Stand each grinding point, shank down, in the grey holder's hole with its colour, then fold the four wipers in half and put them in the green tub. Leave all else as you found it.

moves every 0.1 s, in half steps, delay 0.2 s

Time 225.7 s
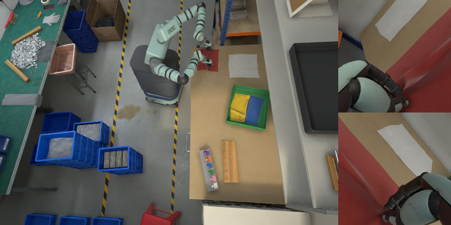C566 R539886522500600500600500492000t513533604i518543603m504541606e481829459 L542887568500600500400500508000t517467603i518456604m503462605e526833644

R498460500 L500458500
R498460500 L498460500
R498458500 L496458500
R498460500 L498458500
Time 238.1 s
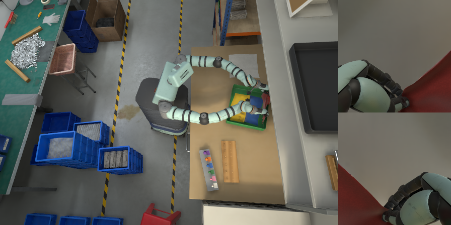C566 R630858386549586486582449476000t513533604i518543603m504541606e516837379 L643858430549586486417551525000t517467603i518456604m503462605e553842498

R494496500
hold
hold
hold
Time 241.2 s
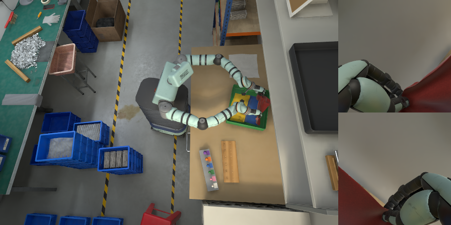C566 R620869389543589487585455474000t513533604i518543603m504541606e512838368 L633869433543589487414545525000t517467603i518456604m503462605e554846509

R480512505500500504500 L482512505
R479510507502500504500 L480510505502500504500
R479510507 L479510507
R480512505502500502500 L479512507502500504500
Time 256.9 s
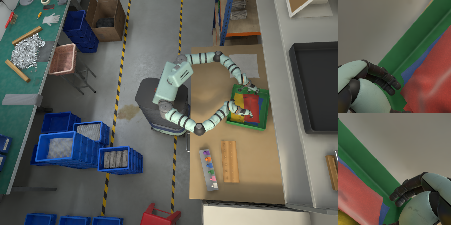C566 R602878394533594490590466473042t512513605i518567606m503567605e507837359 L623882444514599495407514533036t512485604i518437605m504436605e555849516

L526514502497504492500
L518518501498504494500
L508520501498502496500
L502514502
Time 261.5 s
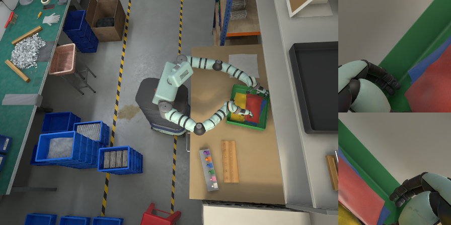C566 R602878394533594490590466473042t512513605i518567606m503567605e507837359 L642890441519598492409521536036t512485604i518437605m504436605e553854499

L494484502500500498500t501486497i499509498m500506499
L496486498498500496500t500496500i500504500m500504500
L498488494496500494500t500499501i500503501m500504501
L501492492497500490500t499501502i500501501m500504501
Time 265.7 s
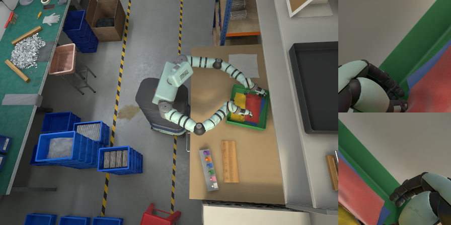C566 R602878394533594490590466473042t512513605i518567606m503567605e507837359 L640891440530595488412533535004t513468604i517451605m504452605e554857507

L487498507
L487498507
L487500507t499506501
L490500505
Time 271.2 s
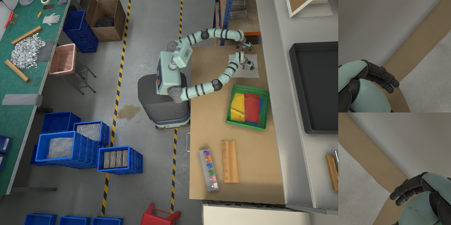C566 R616869496500600500600500492047t513510605i518569605m503569605e543831441 L620870542500600500400500508047t512491604i518431605m503431605e531844575

hold
R496502498 L496500498
R496506500 L496506500t500499500
R496516502 L498516502
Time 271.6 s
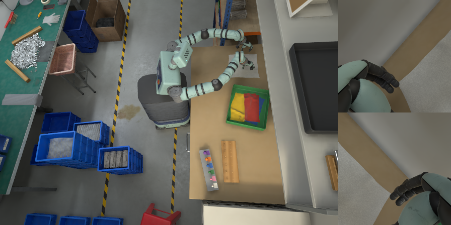C566 R616870496500600500600500492047t513510605i518569605m503569605e543832441 L620870542500600500400500508047t512491604i518431605m503431605e531844576

R496524502 L498524502t500498500i500501500
R496532502 L498530502t500499500m500501500
R496536504 L498534504m500501500
R496536504 L500536504i500501500m500502500
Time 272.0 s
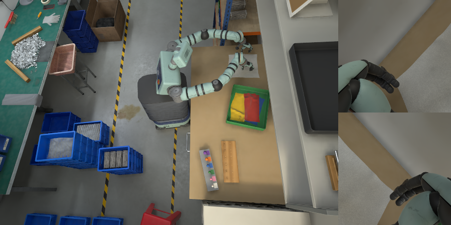C566 R616875497500600500600500491047t513510605i518569605m503569605e543834441 L620876543500600500400500508045t513489604i518432605m503431605e531847577

R496536502 L498534504m500501500
R496538502 L496536500
R496538500 L496534498
R496532498 L498532498
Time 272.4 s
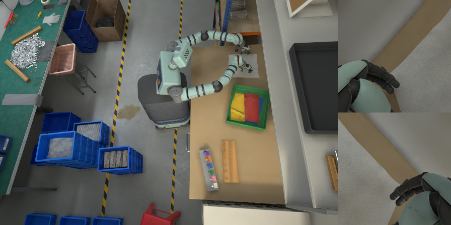C566 R615884498500600500600500491047t513510605i518569605m503569605e544839441 L621885544500600500400500508044t513489604i518433605m503433605e531852578

R496526498 L496526500
R496518498 L496518500
R496510498 L496508500
L496502498
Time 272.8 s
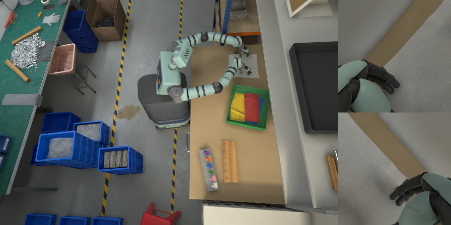C566 R615891498500600500600500492047t513510605i518569605m503569605e545842440 L621891544500600500400500508044t513489604i518433605m503433605e530855578

hold
hold
hold
R498498500
R498500500 L496500500
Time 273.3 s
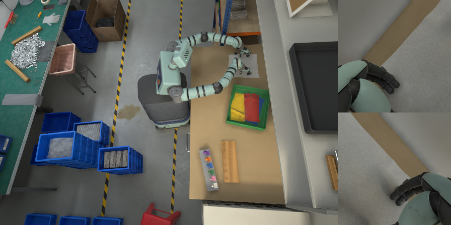C566 R615892498500600500600500491047t513510605i518569605m503569605e545843440 L621892544500600500400500508044t513489604i518433605m503433605e530855578

R496502498 L496504500
R496502498 L498504500
R496502498 L498504498
Lt500499500
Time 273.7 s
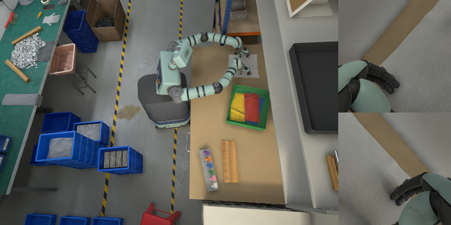C566 R615892498500600500600500492047t513510605i518569605m503569605e545843441 L621893544501600500400501508044t513489604i518433605m503433605e530856578

R498504498m500499500 L496504500500500502500
hold
Rt500505500i500495500m500495500 Lt500495500i500505500m500505500
hold
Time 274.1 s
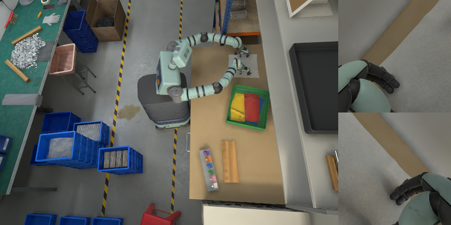C566 R615893498500600500600500492048t513509605i518569605m503570605e545843441 L621893544500600500400500508044t512489604i518433605m503432605e530856578

Ri500495500 Li500505500
Ri500495500m500495500 Lt501495500i500505500m500505500
Rt500504500i500494500m500495500 Li500505500
Rt500505500m500495500 Li500505500m500505500
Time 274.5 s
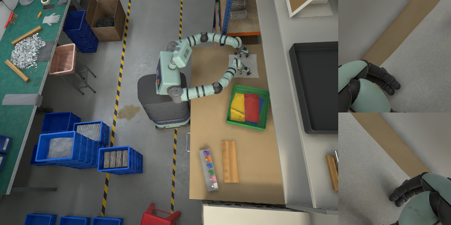C566 R615893498500600500600500491042t513511605i518565606m503566605e545843441 L620893544500600500400500508038t512487604i518437605m503436605e530856578

Ri500494500m500495500 Lt500495500i500505500m500505500
Rt500505499i500493499m500495500 Li500506500m500505500
Rt500506499i500493499m500495500 L498504500t500495500i500506500m500505500
R498502500t500505500i500493500m500495500 Lt500495500i500507500m500505500
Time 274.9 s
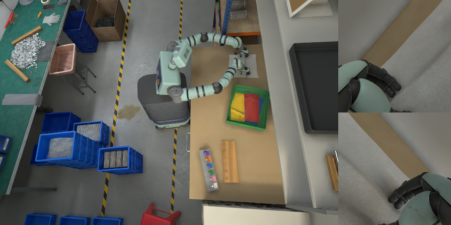C566 R615893498500600500600500491034t513514605i518561606m503561605e545843441 L621893543500600500400500508031t512484605i517440606m503442605e530856578

Rt500504500i500495500m500495500 Lt500494500i500507500m500505500
R496502500t500504500i500495500m500495500 L496504500t500495500i500502499m500505500
Rt500505500i500493500m500495500 Lt500494500m500506500
Rt500505500m500495500 Lt500495500m500506500
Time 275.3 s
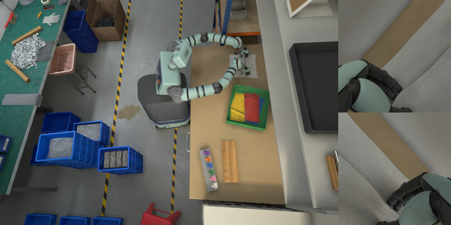C566 R616893498500600500600500491024t513518605i518555606m503556605e545843441 L621893543501600499400501508021t512478605i517443606m503446606e531856578

R496504500t500505500i500493499m500496500 Lt500494500m500505500
Rt500505500i500493499m500496500 Lt500493499m500505500
Rt500505500i500494500m500496500 Lt500492499m500505500
Rt500506500i500495500m500496500 Lt500498499m500505500
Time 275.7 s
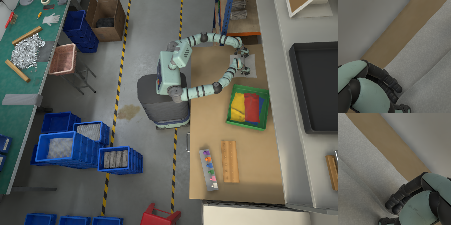C566 R615893498500600500600500492013t513523605i518547605m503550605e545843441 L620893543500600500400500508015t512476605i517443605m503453605e531856578

R500506498t500507499i500494499m500496500 Lm500505500
Rt500503499i500494498m500496500 Lt500499500m500502500
Rm500496500 Lt501486496i500507498m500503498
R500504498m500495500 Lt503474490i500515496m501507496
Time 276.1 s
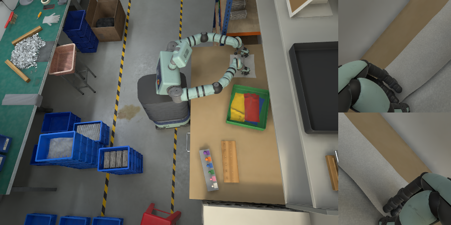C566 R615892498500600501600500492007t513524605i518541605m503545605e545844441 L621893543500600500400500508011t512473605i517443605m503457606e531856578

Rm500495500 L498504500t504468484i499519493m501510494
Rm500495500
R496506498t501510498m500498499 L496504500i500513494m501510495
Rt502522493i498491496m501495496 Lm501511495
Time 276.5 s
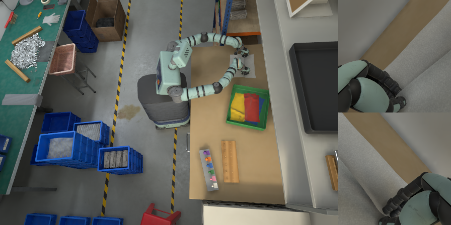C566 R616892498500600500600500491004t513524605i518539604m503542606e545843441 L621893543500600500400500508000t513463602i516452603m503458604e531856578

R496504498t504532486i497483491m501491494 L498504502t504475486i500514494
Rt504533484i498481489m501490494 Li499515494
Rt505531484i499480489 Lm501510495
Rm501491495
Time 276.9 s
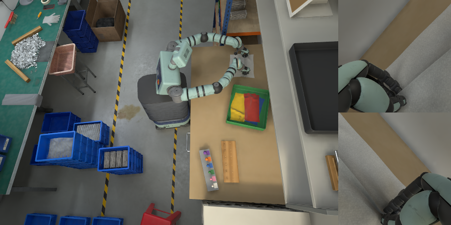C566 R615892498500600500600500491000t513530604i517539604m504540604e545843441 L621893544500600500400500508000t514463602i518451604m504459604e531856578

Rt504531484i497480488m501491495 L498506500t502474485m501511494
Ri497479488 Li497515493
Rt504532483m501491495
Li498516493
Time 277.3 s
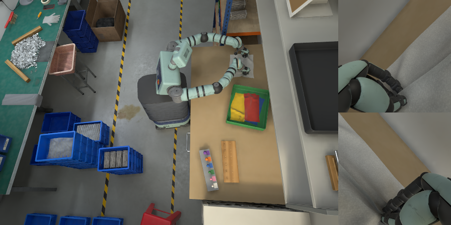C566 R615892498500600501600500491000t513530604i518539604m504538604e545843441 L621893543500600500400500508000t515463602i518451604m503461604e531856578

Lt503474485
hold
Rm501490494 Lm502509495
R498506500 L498504502
R498502500 L498500502
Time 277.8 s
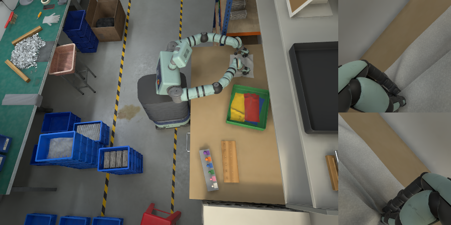C566 R615892498500600501600500491000t513530604i518539604m504538604e545843441 L621893543500600500400500508000t514463602i515451604m503461604e531856578

R496496500m501491495 L498494502
R496488500 L498484502
R496480500i496479487 L496474500m501510494
R496472498 L494470500t502475485
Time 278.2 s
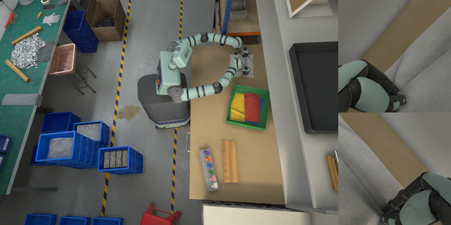C566 R616891498500600500600500492000t513530604i518539604m504537604e545843441 L621892544500600500400500508000t515461602i514451604m503462604e531856578

R494472498m501490494 L496470498
R496476498498500500500i496479487 L496472498502500500500
R498482498 L496478498
R498486498t504532483 L498486500i503517492
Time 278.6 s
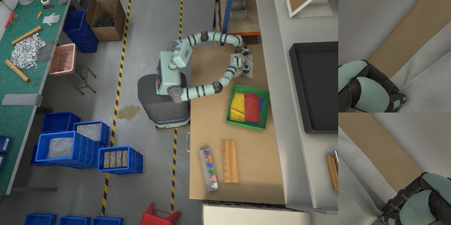C566 R615886498500600500600500491000t513531604i518539604m504537604e544840441 L621886544500600501400500508000t517461602i514451604m504463604e531853577

L498490500
Lm500508495
R496496498t504532483 L496498498
hold
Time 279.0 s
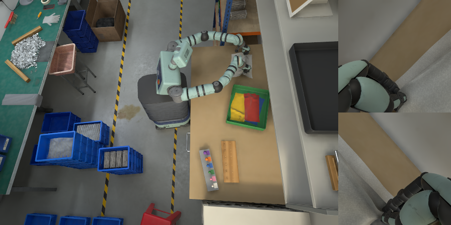C566 R616885498500600499600500492000t513531604i518539605m503537604e544840441 L621884544500600501400500508000t518460602i515450604m504466602e531851577

hold
Lm500504498
hold
R496498500
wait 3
R496494498 L496492500
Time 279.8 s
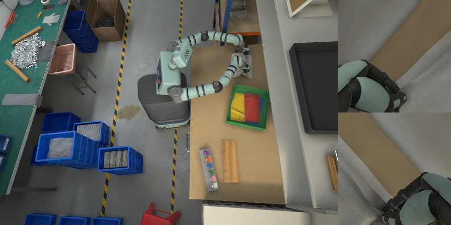C566 R615884498500600499600500492000t513531604i518539605m503537604e544839441 L621884544500600501400500508000t518460602i515450604m504467602e531852577

R496488500 L496486500
R494478500 L494478500
R492470497 L492470499
R492462497 L492462497
R492458499 L492456497
